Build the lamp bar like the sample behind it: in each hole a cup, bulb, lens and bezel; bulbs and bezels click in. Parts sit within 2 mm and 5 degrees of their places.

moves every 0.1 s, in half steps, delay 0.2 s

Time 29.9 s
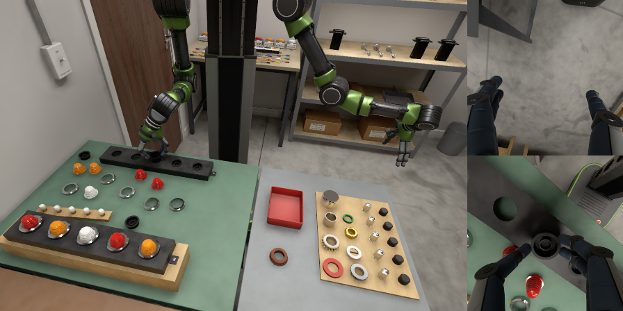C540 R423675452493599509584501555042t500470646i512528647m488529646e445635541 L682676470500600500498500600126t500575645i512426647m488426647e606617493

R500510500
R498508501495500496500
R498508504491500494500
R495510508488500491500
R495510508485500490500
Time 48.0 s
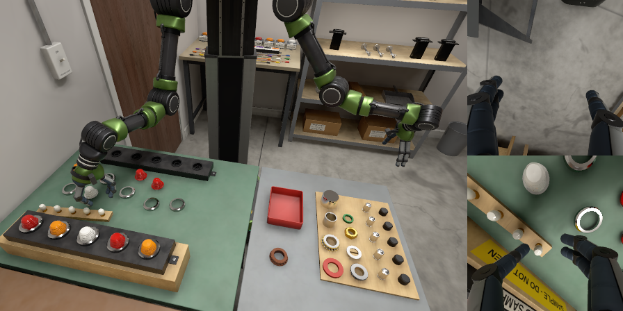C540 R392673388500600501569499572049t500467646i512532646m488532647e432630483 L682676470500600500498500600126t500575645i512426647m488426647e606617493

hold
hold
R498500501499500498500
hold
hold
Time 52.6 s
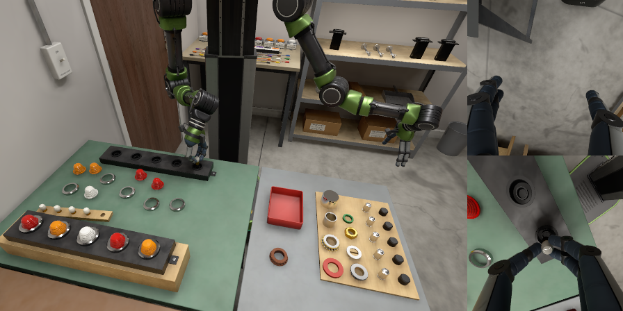C540 R468672443499600500556500583009t500487645i512513646m488513646e437637531 L682676470500600500498500600126t500575645i512426647m488426647e606617493

hold
R496510500501500495500
R495520499504500491500
R493526500504500491500
R496524500503500493500
R497520502
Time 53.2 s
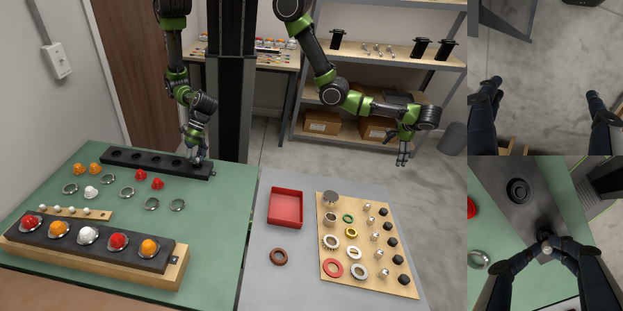C540 R468673443502600501556498583009t500487645i512513646m488513646e437636531 L682676470500600500498500600126t500575645i512426647m488426647e606617493

R498518501
R498512501
hold
hold
hold
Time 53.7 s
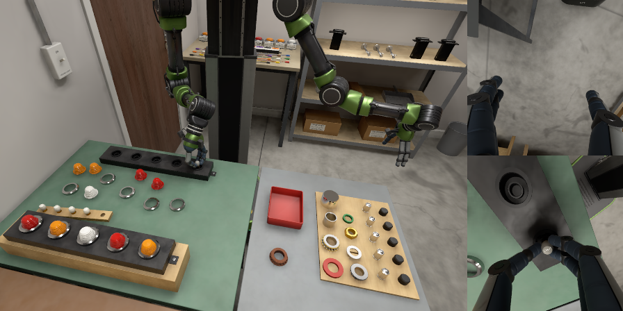C540 R468678443504600503556495583009t500487645i512513646m488513646e437636532 L682676470500600500498500600126t500575645i512426647m488426647e606617493

R498498501503500501500t500505498i500495498m500495498
R498494501504500500500t500502499i500498499m500498499
R498486501508498498500t500499500i500501500m500501500
R498480501508498498500t500498500i500502500m500502500
R498482501508498498500t500497500i500503500m500503500
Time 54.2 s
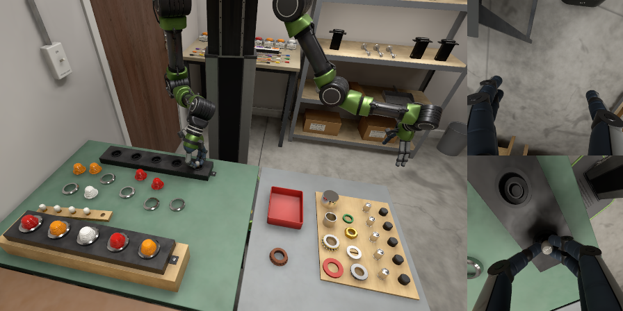C540 R468677443504600505556494583011t500486645i512514646m488514646e437637531 L682676470500600500498500600126t500575645i512426647m488426647e606617493

hold
Ri500502500m500502500
Rt500498500
Rm500501500
hold
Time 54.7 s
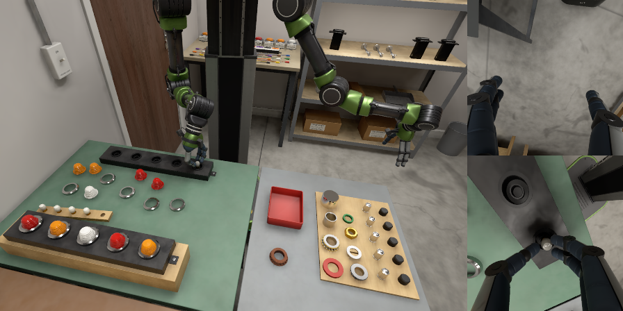C540 R468675443505600508555490583017t500483645i512517646m488517646e438637530 L682676470500600500498500600126t500575645i512426647m488426647e606617493

Rt500499500
R498498501500502500500t500504500i500496500m500496500
hold
R500498500t500504500i500496500m500496500
Rt500504500i500496500m500496500
Rt500504500i500496500m500496500
Rt500504500i500496500m500496500
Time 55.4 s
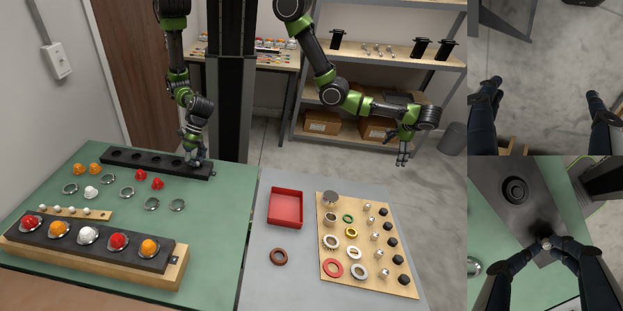C540 R468675443505600508556490583012t500485645i512514646m488514646e439637529 L682676470500600500498500600126t500575645i512426647m488426647e606617493

Rt500504500i500496500m500495500
Rt500499500i500501500m500495500
Rm500498500
R497502502t500505498i500496498m500497498
R497506502t500510496i500493497m500496497
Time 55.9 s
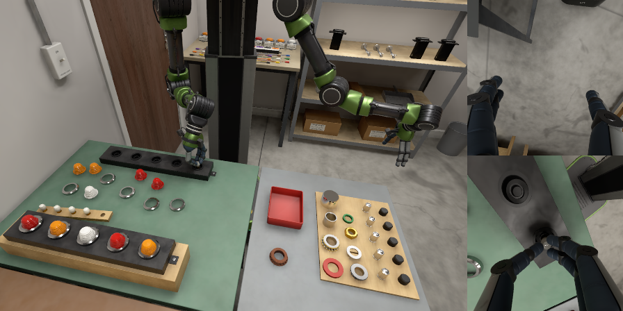C540 R468675443505600508556490583004t500489646i512511647m488509647e439637529 L682676470500600500498500600126t500575645i512426647m488426647e606617493

R497510502t500507498i500495499m500498499
R499516503t500506498i500494498m500496498
R499522503t500506498i500492498m500494498
R499528505t500507497i500491497m500493497
R499534505t500509497m500492497
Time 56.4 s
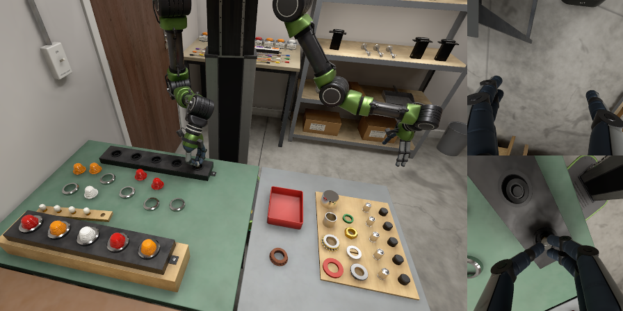C540 R468675443505600508556490583003t500491645i512512647m488509646e439637529 L682676470500600500498500600126t500575645i512426647m488426647e606617493

R499536505t500509496i500489496m500491496
R498534504t500509496
R498528504
R498516504t500509497
R499510505
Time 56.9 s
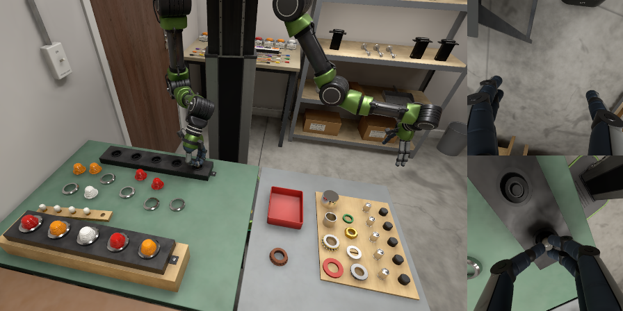C540 R468676443506600507556491583002t500492643i512513646m488510646e439637529 L682676471500600500498500600126t500575645i512426647m488426647e606617493

hold
R499510505
hold
hold
Rt500505498i500494498m500495498
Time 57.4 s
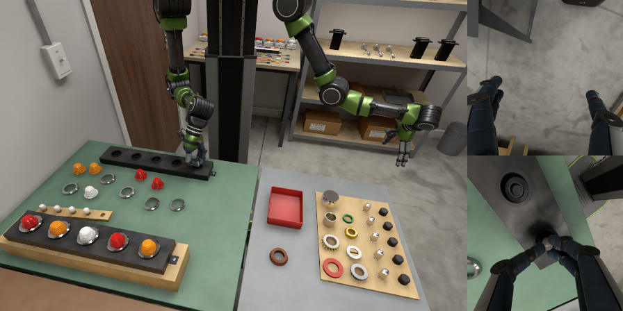C540 R468676443506600508556490583003t500492643i512513647m488510646e439637529 L682676470500600500498500600126t500575645i512426647m488426647e606618493

R498510504t500501500i500501500m500501500
Rt500499500i500502500m500502500
Rt500497500i500503500m500503500
Rt500496500i500504500m500504500
Rt500493501i500505501m500507501
Rt500492502i500506501m500508501
Rt500492502m500506501
R498498504t500496501i500501500m500502500
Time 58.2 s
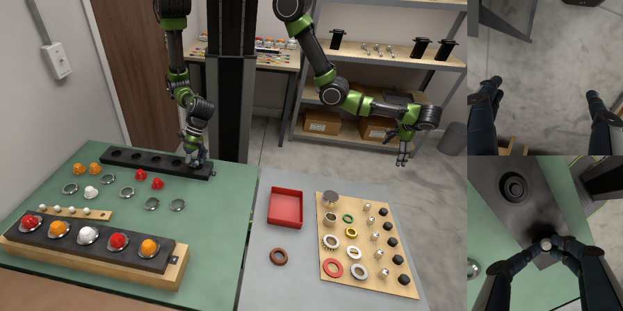C540 R468677443505600508556490583017t500484644i512519647m488517646e439637529 L682676470500600500498500600126t500575645i512426647m488426647e606617493

R499492503i500499500
R498488501t500501500i500498500m500499500
R498486501
R498486501
hold
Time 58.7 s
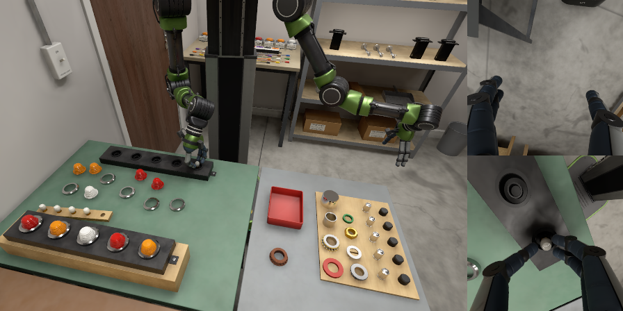C540 R468676443505600508556490583021t500481645i512519647m488519647e439637529 L682676470500600500498500600126t500575645i512426647m488426647e606617493

hold
hold
hold
R492484498t500495500i500504500m500504500
R483470492498500501500t500492500i500507500m500507500
R456466473498502501500
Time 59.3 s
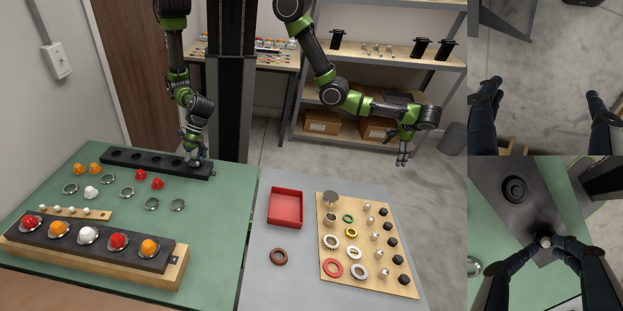C540 R468675443505600508556490583022t500480645i512519647m488519647e439637529 L682676470500600500498500600126t500575645i512426647m488426647e606617493

R430472454498504501500
R404482439498506501500
R391488428497506502500
R384494425497506502500
R383496424495508503500
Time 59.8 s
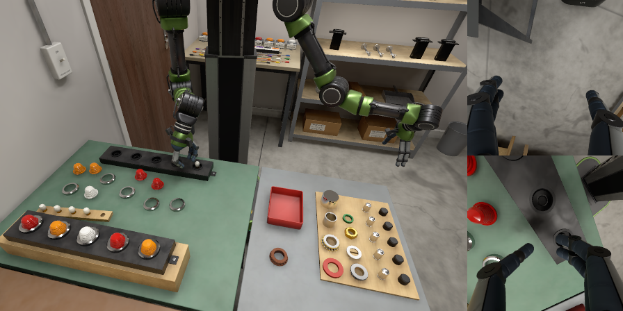C540 R455669434505600507558491581035t500473645i512525647m488525647e442637524 L682676470500600500498500600126t500575645i512426647m488426647e606617493

R383500424496508505500
R383500424496508505500
R383502424496508505500
R383504424497508502500
R383504424495508503500
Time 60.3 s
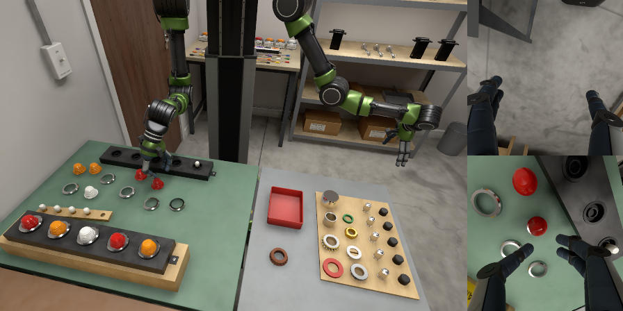C540 R434669419504600505562494579035t500473645i512525647m488525647e444638515 L682676470500600500498500600126t500575645i512426647m488426647e606617493

R383504424
R383506424495508503500
R383506424
R383508424496508505500
R383508424496508505500
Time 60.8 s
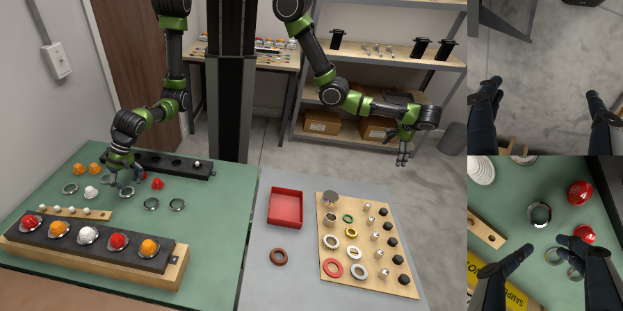C540 R409671402503600503566496575035t500473645i512525647m488525647e438635495 L682676470500600500498500600126t500575645i512426647m488426647e606617493

R387508426
R391510428497506502500
R404510439497506502500
R423510451497506502500
R452510471
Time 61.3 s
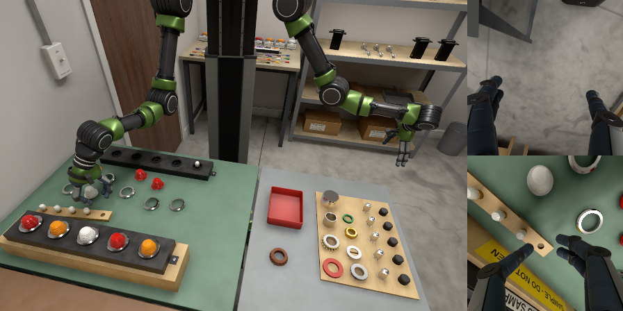C540 R386673387501600501569498572035t500473645i512525647m488525647e429628479 L682676470500600500498500600126t500575645i512426647m488426647e606617493

R476508487
R491506496
hold
hold
hold
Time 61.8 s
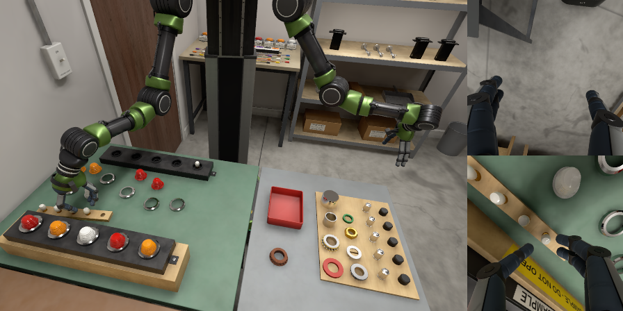C540 R380674383500600500570500571035t500473645i512525647m488525647e426625475 L682676470500600500498500600126t500575645i512426647m488426647e606617493

R498512504t500504500i500495500m500496500
R498524504m500495500
R498534504t500504500i500495500m500495500
R497534502t500504500i500495500m500495500
R498526501t500504500i500495500m500495500
R498518501t500504500i500495500m500495500
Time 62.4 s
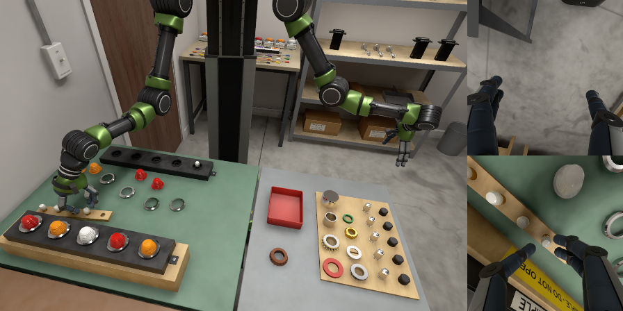C540 R380677383500600500570500571027t500477645i512521647m488521647e426625475 L682676470500600500498500600126t500575645i512426647m488426647e606617493

Rt500504500i500495500m500495500
R499504503t500504500i500494500m500495500
Rt500504500i500494500m500495500
R499498503t500504500i500494500m500495500
R499482503t500501499i500498499m500499499
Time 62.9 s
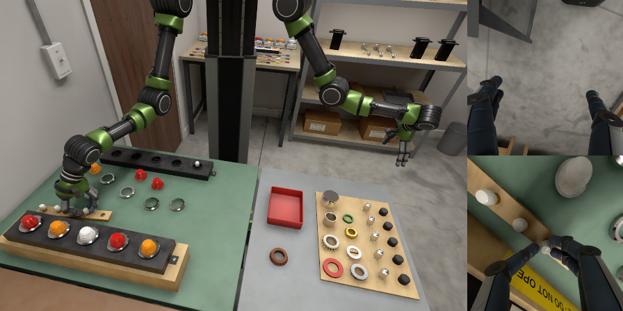C540 R380681383500600500571500571014t500483645i512513647m488514647e426625475 L682676470500600500498500600126t500575645i512426647m488426647e606617493

R503466505t500504498i500496498m500497498
R524456528t500507497i500494497m500495497
R549458554t500509497m500494498
R573468577t500508497i500494497
R587476590
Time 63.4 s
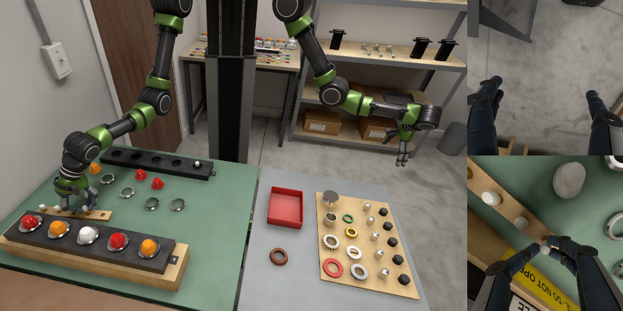C540 R382676385500600500570500571010t500484645i512511647m488512646e428628479 L682676470500600500498500600126t500575645i512426647m488426647e606617493

R593484596m500494498
R597490598
R595492599
R595492599
R595494599
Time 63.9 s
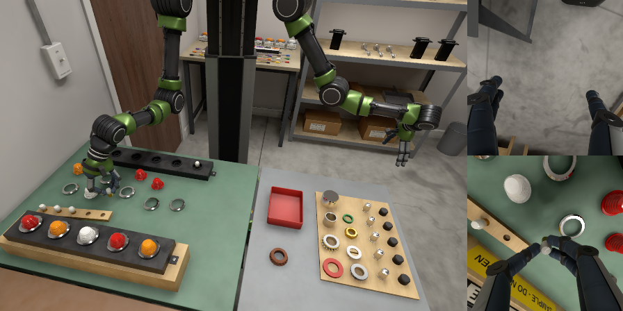C540 R398672400500600499570501571009t500485644i512511646m488512646e436634494 L682676470500600500498500600126t500575645i512426647m488426647e606617493

R595494599
R595496599
R595496599
R594496600
R594498600
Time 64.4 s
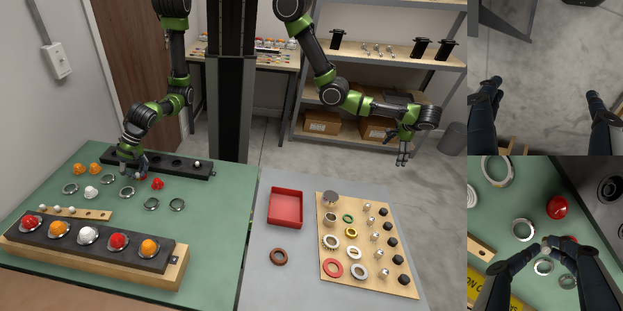C540 R420671422500600500571500571009t500485644i512511646m488512646e444638519 L682676470500600500498500600126t500575645i512426647m488426647e606617493

R591498597
R589500593
R577502580
R561504566
R538506543
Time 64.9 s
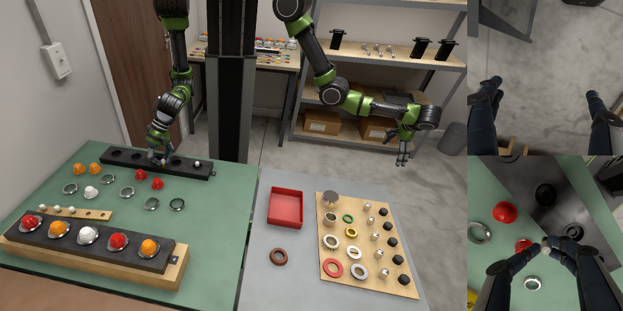C540 R439671441500600500571501571009t500485644i512511646m488512646e441635538 L682676470500600500498500600126t500575645i512426647m488426647e606617493

R518508522
hold
hold
hold
R499500503
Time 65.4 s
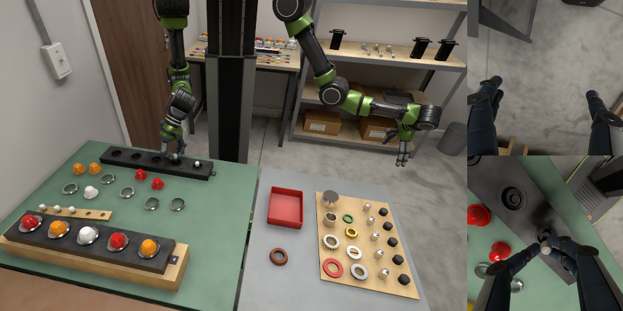C540 R445672448500600500571500571009t500485644i512511646m488512646e438634542 L682676470500600500498500600126t500575645i512426647m488426647e606617493

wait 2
R498510504498500497500
R498520504494500494500
R498524504
R498522504497500495500
R499520503
